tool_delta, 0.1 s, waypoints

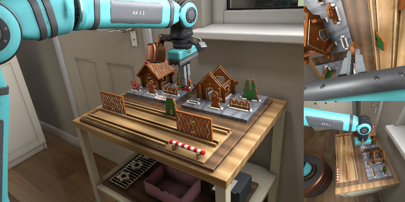R 72 353 883, -1 100 0, -64 -1 -77, 6. Camera 482, -5 42 90, 99 13 0

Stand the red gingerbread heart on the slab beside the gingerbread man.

R501465546501500500497
